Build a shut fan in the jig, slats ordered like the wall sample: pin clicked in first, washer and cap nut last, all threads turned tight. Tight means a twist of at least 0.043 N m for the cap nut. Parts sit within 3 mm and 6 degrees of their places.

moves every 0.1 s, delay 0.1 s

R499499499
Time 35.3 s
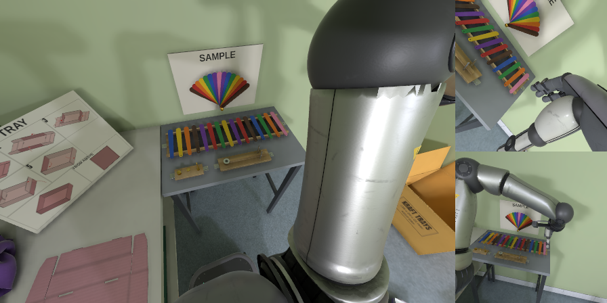C552 R582574333500600500465500594081t513490603i518589604m503590605r489590602e527511284

R499500500
R497500502500499500500
R494502506500498500500
R489504511500497500500e500500500
R484506516500495500500
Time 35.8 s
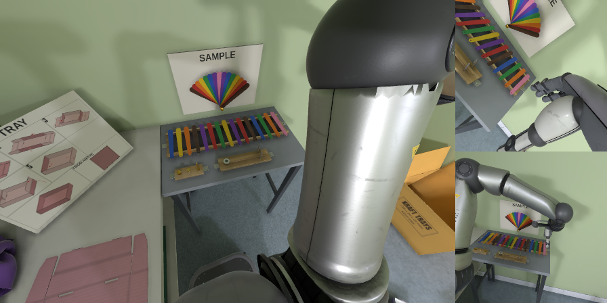C552 R580575335500600500463500593081t513490603i518589604m503590605r489590602e527511284

R479507521500494500500e500500500
R473508525500492501500e500500501
R466509529501491501500e501500500
R459510532501489502500e500501501
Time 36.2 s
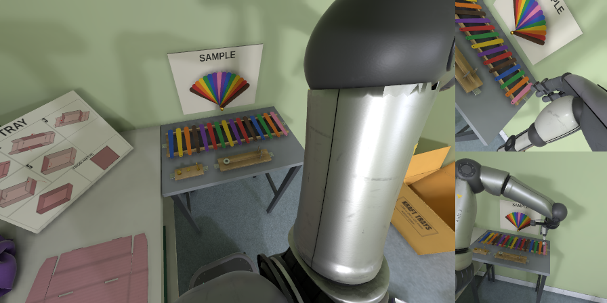C552 R572578343499600500455500589081t513490603i518589604m503590605r489590602e527511284

R451511535502488502500e499501501
R442510536502487502500e499501502
R433509536503486503500e498501501
R424506535504485504500e497501501
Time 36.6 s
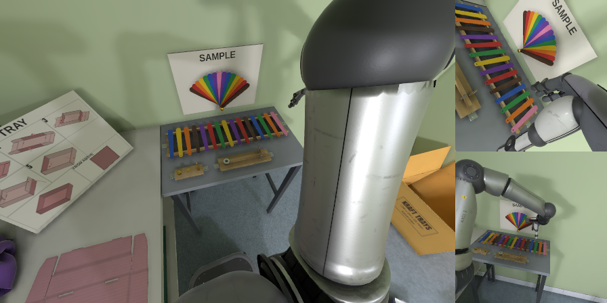C552 R556581354497600501444498583081t513490603i518589604m503590605r489590602e527511285

R414504532505484505500e497501501
R405500528506484507500e497500500
R396495522507483508500e497500499
R389488514507483510500e497500498
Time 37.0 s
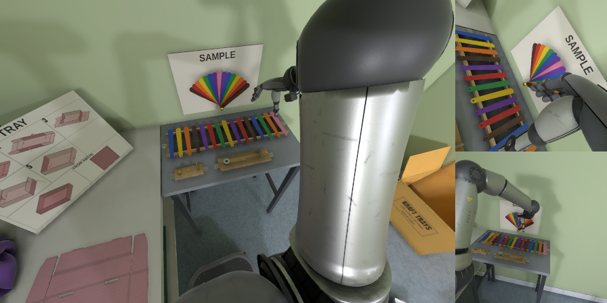C552 R526583365490599505430490571081t513490603i518589604m503590605r489590602e525512285

R383483505508484511500e497500498
R382479497508487513500e498499498
R384477490507491515500e500499499
R392476484505498516500e503500501
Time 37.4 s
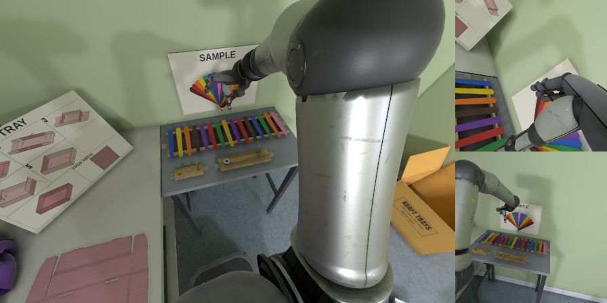C552 R486577367476597511421475556081t513490603i518589604m503590605r489590602e524512284

R404480481502506517500e507500502
R421484479499514516500e511501504
R440490478495520513500e514501506
R457495475491523509500e516502507
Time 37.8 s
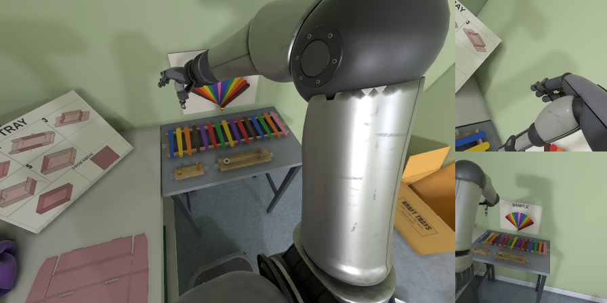C552 R454571361460590515432460561081t513490603i518589604m503590605r489590602e525512285

R471498472489524505500e517502507
R481498469489523503500e518503507
R490499464488522499500e518503507
R497497461488520496500e516503506
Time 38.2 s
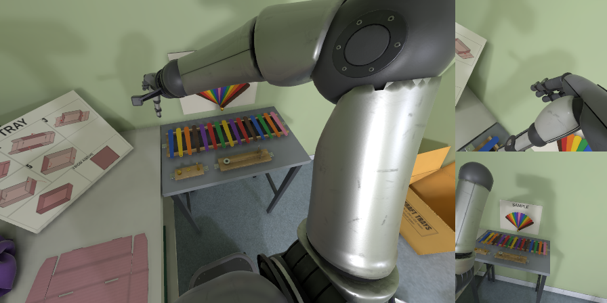C552 R444570352458590515454465582081t513490603i518589604m503590605r489590602e530512287

R503495459489518494500e515503505
R508494459490515492500e515503506
R513492461491513490500e514504506
R516491463492511489500e513505507
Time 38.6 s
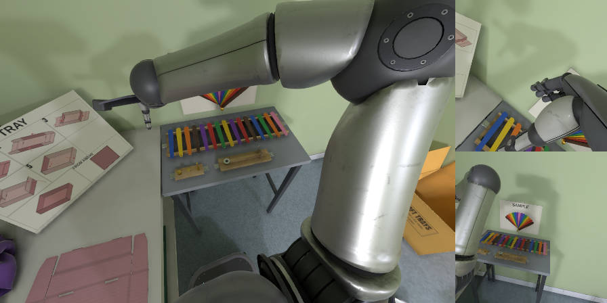C552 R445569338467594511471479593081t513490603i518589604m503590605r489590602e536513289

R519490466493509488500e512506507
R521489469494507488500e512506507
R522488473495505488500e511506507
R522489476495504488500e510506506
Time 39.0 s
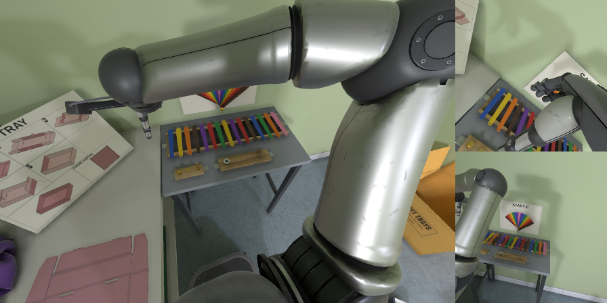C552 R453565325483598506479491597081t513490603i518589604m503590605r489590602e541516292

R521489479496503489500e508505506
R519490482496502490500e507505505
R517491485497501492500e506504504
R514492489498501493500e505503503
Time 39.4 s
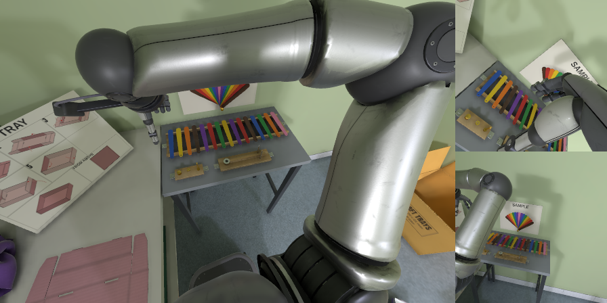C552 R460562319494600502482497598081t513490603i518589604m503590605r489590602e543517293

R510494492498500495500e503502502
R506496494e501501501
R502498497499500498500e501501501
hold
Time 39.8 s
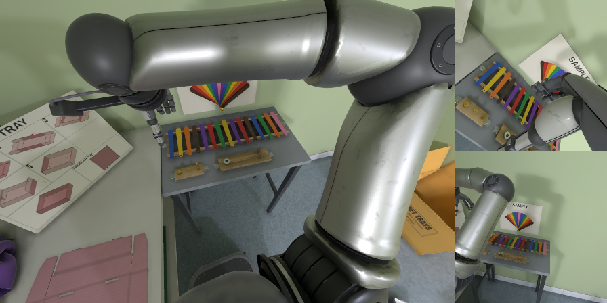C552 R464560317499600500482500598081t513490603i518589604m503590605r489590602e545518294

hold
hold
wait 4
B502498500
B507489500
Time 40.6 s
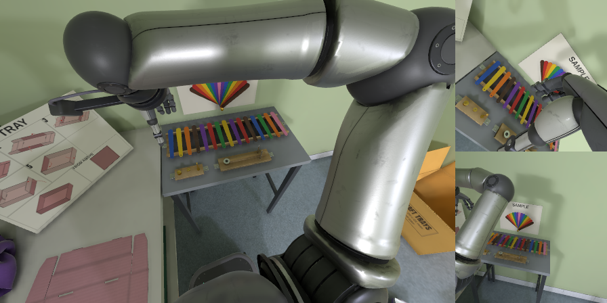C552 R464560316500600500482500598081t513490603i518589604m503590605r489590602e545518294

R499500500 B515477500
B523465500
B529456501
B532451501
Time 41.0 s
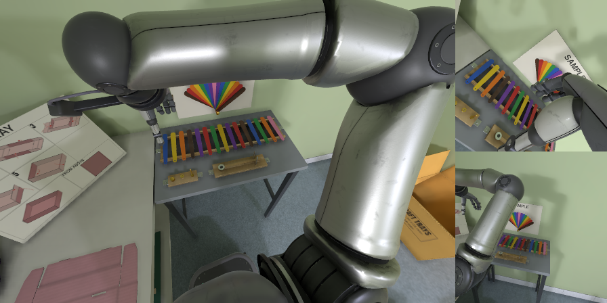C552 R464560317500600500482500598081t513490603i518589604m503590605r489590602e543518293

B532451500
B530456500
B525463500
B517473500
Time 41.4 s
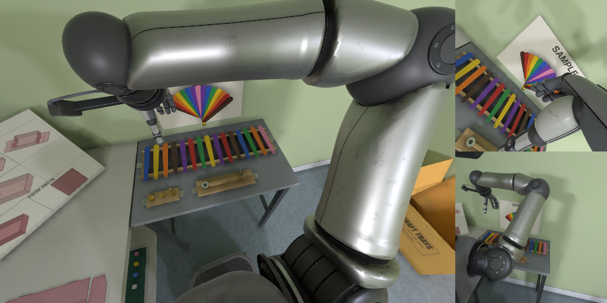C552 R464560316500600499482501598081t513490603i518589604m503590605r489590602e542518291

B509486500
hold
R497498495
hold
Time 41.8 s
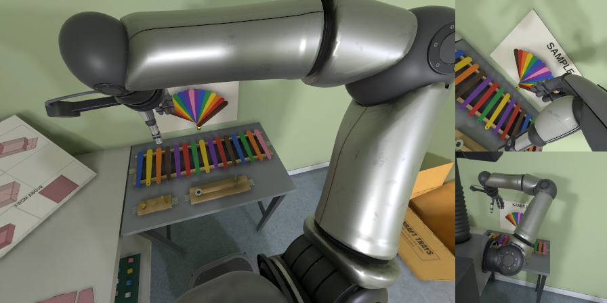C552 R463560316500600500482500598081t513490603i518589604m503590605r489590602e544518294

hold
hold
hold
hold
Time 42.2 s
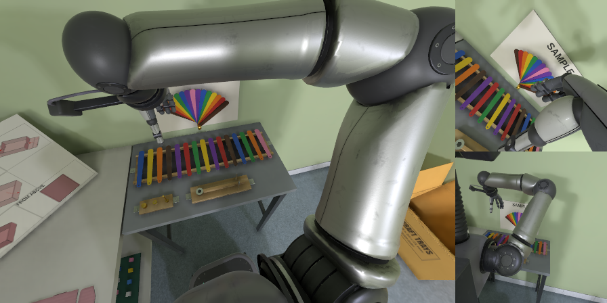C552 R464560316500600500482500598081t513490603i518589604m503590605r489590602e544518294

hold
R499501499
R500505500e500505500
R500511500e500511500
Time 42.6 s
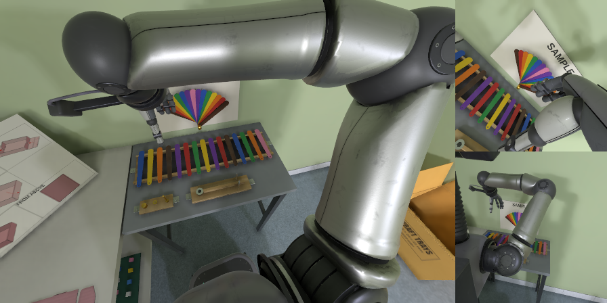C552 R464560316500600500482500598081t513490603i518589604m503590605r489590602e544518294

R499517499e500519500
R499523499e500524500
R499528499e500527500
R499533499e500528501
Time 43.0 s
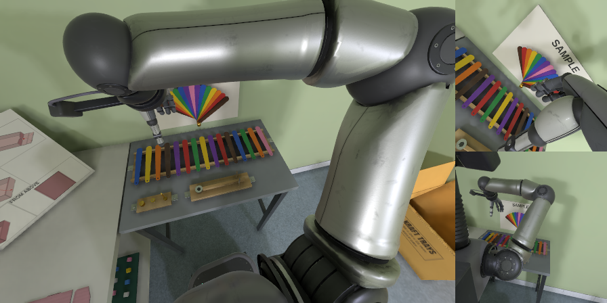C552 R464560316500600500482500598081t513490603i518589604m503590605r489590602e545517294

R500531499e500527501
R500528500e500526501
R499524500e500525500
R499524500e500525500
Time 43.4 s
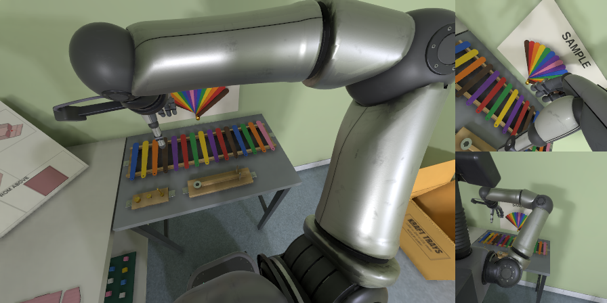C552 R464562316500600500482500598081t513490603i518589604m503590605r489590602e545517295

R499524499e500525499
R499525499e500526499
R500526499e500527500
R499527499e500527500
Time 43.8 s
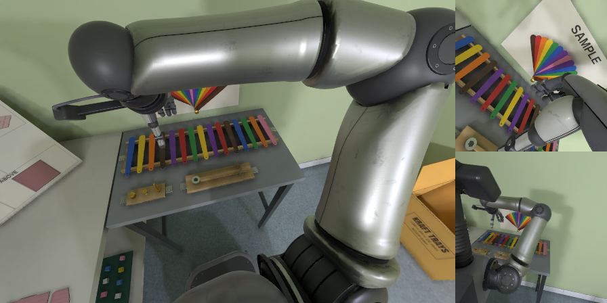C552 R464562316500600500482500598081t513490603i518589604m503590605r489590602e545517294

R500527499e500527500
R499527499e500527500
R499526500e500527500
R499525500e500527500
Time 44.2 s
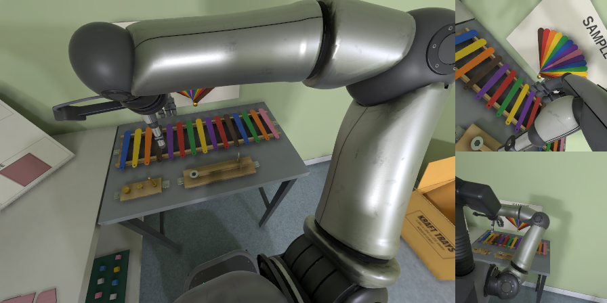C552 R464562316500600500482500598081t513490603i518589604m503590605r489590602e545517294

R499525500e500527500
R500526499e500527500
R500526499e500527500
R500527499e500527500
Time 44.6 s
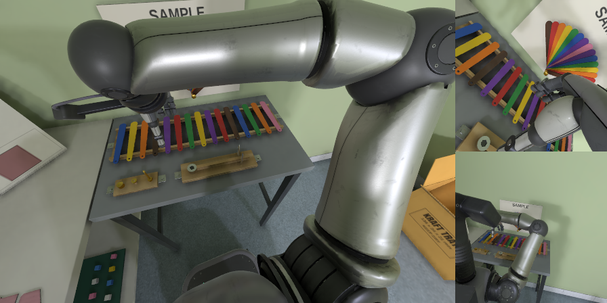C552 R464561316500600500482500598081t513490603i518589604m503590605r489590602e545517294

R499525499e500526500
R499521499e500525499
R499514500e500520499
hold
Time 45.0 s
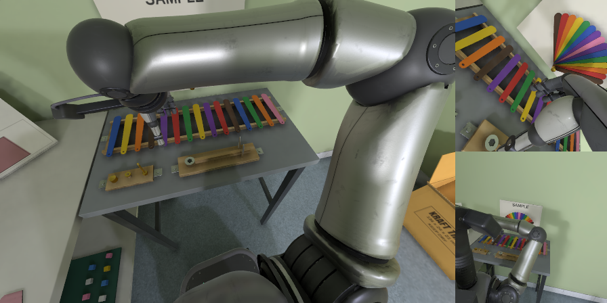C552 R464560316500600500482500598081t513490603i518589604m503590605r489590602e545518294

hold
R500501499
hold
hold
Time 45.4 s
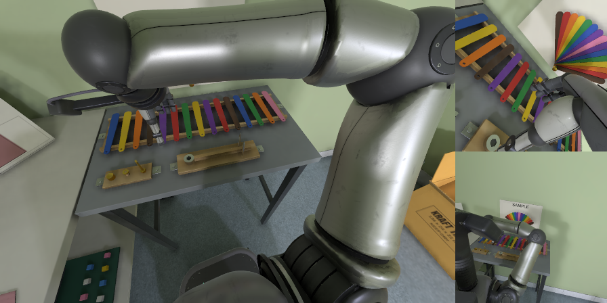C552 R464560316500600500482500598081t513490603i518589604m503590605r489590602e545518294

hold
R499500499
Rm500497500
Ri498500500m500480498r500487501
Ri496500500m501457483r500463494
Ri496500500m502454463r502448471
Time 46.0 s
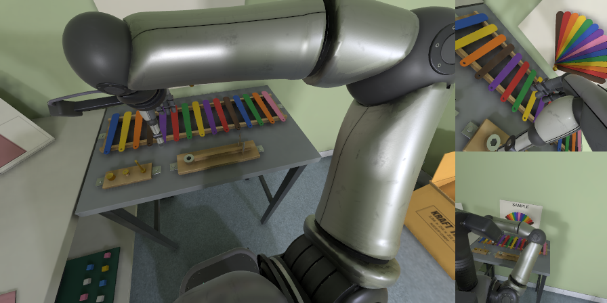C552 R464560316500600500482500598080t513490603i517589604m503576604r489581603e545518294

Ri497500500m501472464r502460456
Rm501490478r502484464
Rr501497483
Rm500499495r500499494
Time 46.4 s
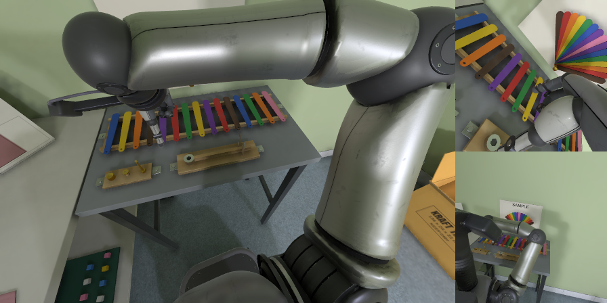C552 R464560316500600500482500598061t513490603i513589604m505538567r491534563e545518294

Rt500502501i500498501r500500496
R493503495t500508501i500491500
R485508489t500511496i500489496
R472515481500501500500t500511494i500488490
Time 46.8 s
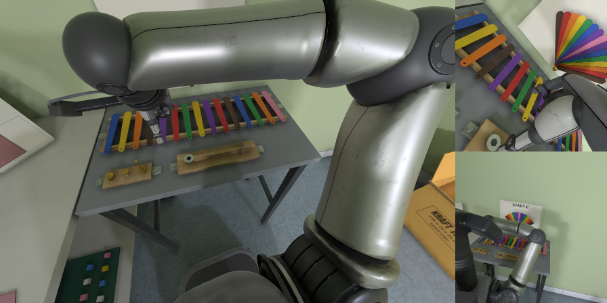C552 R463561316500600500482500598053t513493604i513582605m505537562r492534555e542517294

R463521475i500489487e461496496
R466522476i500490491e463498497
R475519482500501500500t496495494i501490496e473501498
R488511491t499497489i501490499e485501499
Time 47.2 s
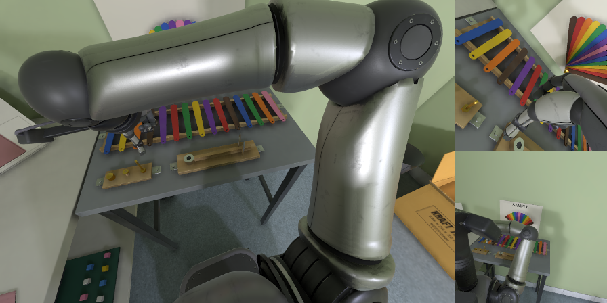C552 R452567308500600500483500599031t514508607i513567592m505537562r492534555e531516293

R495505496t499501488i501495500
Rt500509491i500496500
Rt500510495i500498500
Rt501510498
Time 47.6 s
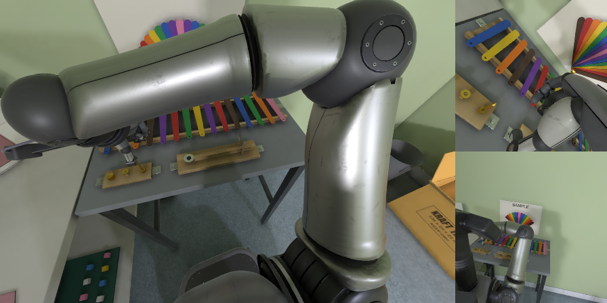C552 R450569307500600500484500599026t513509593i514560592m505537562r492534555e529516292

Rt500504499
hold
Rt500502500
R500500500500499500500t500501500i500498500
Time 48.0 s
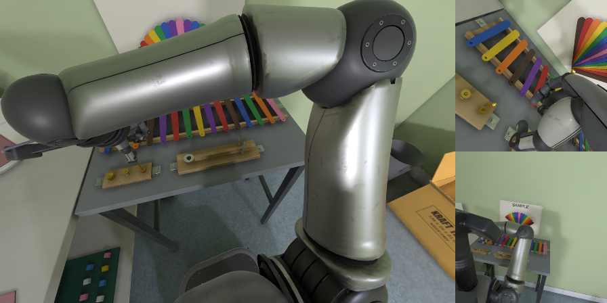C552 R450569307500600500484500599017t513518590i514558592m505537562r492534555e529516292

R498500500501494500500t501508498i502491497m500500498r500500499
R497501500501487501500t501504500i501495500m501500500r500499500
R494503500501476501500t501504501i500497501m500500501
R493505500502467502500r500500501e521514518
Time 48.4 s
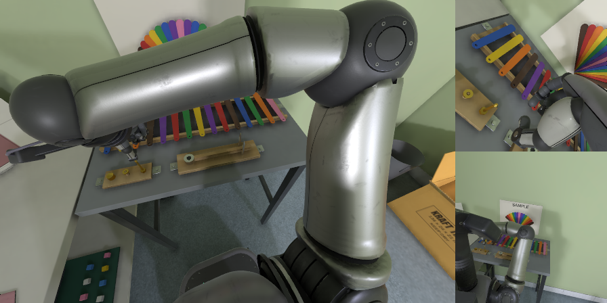C552 R449570307500600500470499596009t514523590i515553591m505537562r492533555e532517294

R492507500502461502500t500502500e523520523
R492508500502459502500t500503500e523524524
R492509500502459502500t501507496i502491496m500500499r500500499e520526524
R491509500502459502500t500501500i500499500m501500500r500500499e517528523
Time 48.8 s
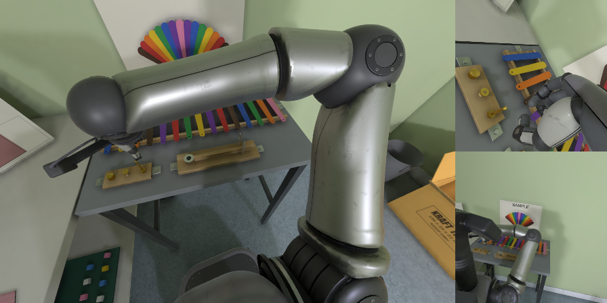C552 R447572307497600502435497576006t515526591i515552592m505537562r492534556e537522300

R491510500502462502500t500503499i500497499m500500499e514528521
R492511501502465502500t500498501i499504501m500500501r500500501e510528519
R494510501502473502500e506524515
R496508500501480501500
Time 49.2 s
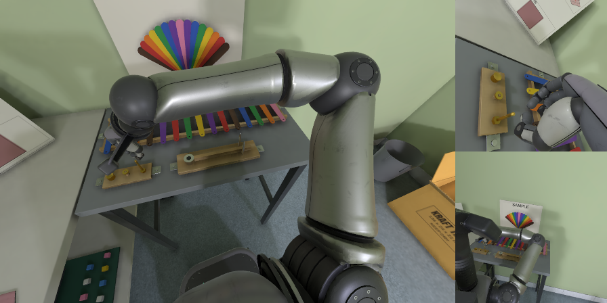C552 R444576307494600502408494540002t515528590i515550591m505537562r492534555e542532307

R497505499
R499503499500495500500
R499501499
hold
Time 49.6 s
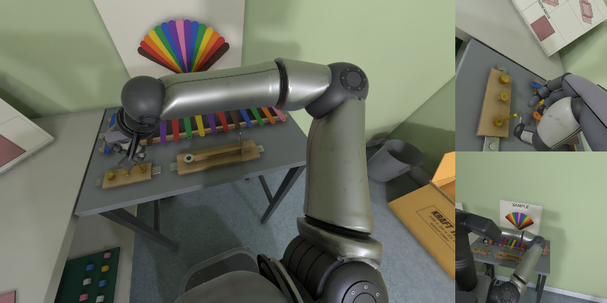C552 R443577307493600502404493527005t515527590i515552591m505537563r492534556e543537310

hold
R500505499
R500511499
R500513499
R500512500
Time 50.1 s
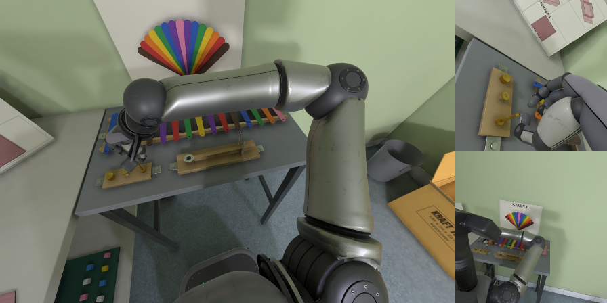C552 R443580307493600502404493527005t515527590i515552591m505537563r492534556e543537311

R499511500
R499512499
R499510499
R500507499t500505500i501496500
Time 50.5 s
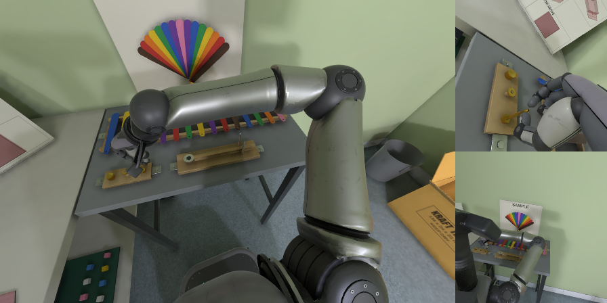C552 R443583307493600502404493527005t515527590i515552591m505537563r492534556e543538311

Rt500506500
R500502500i500496500
Ri500496500
Rt499500500i500496500
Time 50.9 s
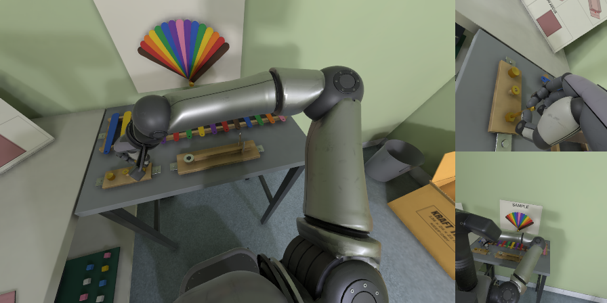C552 R443585307493600502404493527000t515532590i515548591m505537563r492534556e543538311

Rt500500499i500499499m500500499r500500499
Rt501502498i501498498m500500497r500500497
Rt501503498
R500498499t500504499i500497499m500500497r500500497
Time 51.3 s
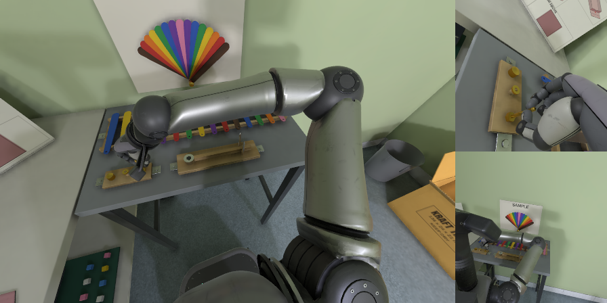C552 R443585307493600502404493527000t515532590i516546591m505537562r492534555e543538311

R503490500500503500500i500497499m500500497r500500498
R509480501500509500500r500500498
R521475504501519500500i501496498m500500497r500500498e516484488
R532475506501529500500t501504498r500500498e523481483
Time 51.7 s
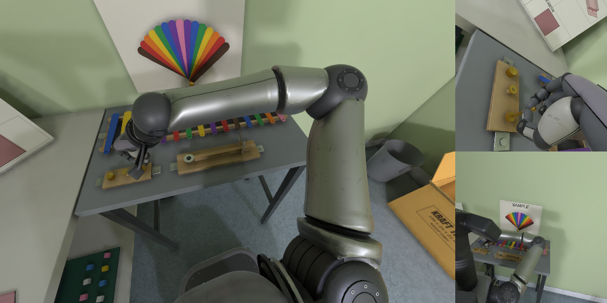C552 R444583307493600502405493530000t515533590i516546591m505537558r492534552e544537310

R540481508500536500500m500500497r500500498e525480481
R543488509500540500500e523481480
R544494509500541500500m500500498r500501498e520484481
R543498509500540500500e516487483
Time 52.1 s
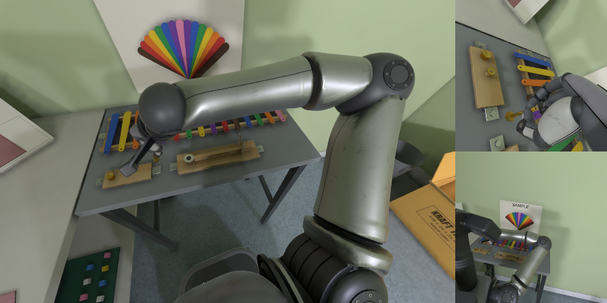C552 R457576310494600504423493564000t515533590i516546591m505537555r492534549e552531304

R540502509500538499500e512489486
R536505508500534499500m500501499r500501499
R527507506500526499500
R519508503500518499500
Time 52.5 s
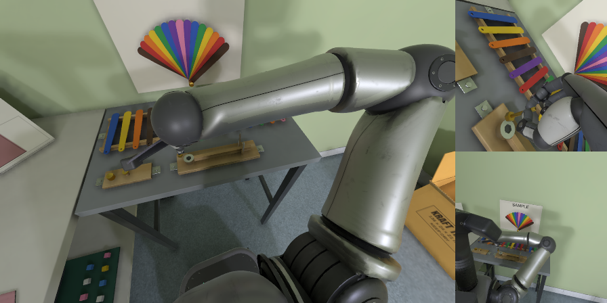C552 R472577314497600506464493593000t515533590i516546591m505537553r492535547e558526298

R510505502
R504503500500504500500
R500500500
hold
